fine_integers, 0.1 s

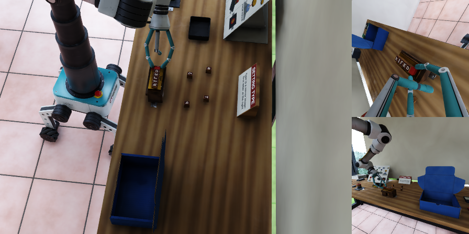R 438 -142 99, 10 -65 -75, -5 75 -66, 53, tips 0 54 154, 19 11 199, -20 11 199. Base. Camera 761 -1141 1568, -11 47 -87, 97 26 2
43798,-14166,9881,-1249,28628,-10733,5256,0,5353,15392,1898,1076,19941,-1960,1142,19905,0,0,0

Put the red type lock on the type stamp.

43861,-13730,10274,-2170,29917,-7679,5249,0,5289,15426,1883,1078,19947,-1947,1143,19910,7,3,2
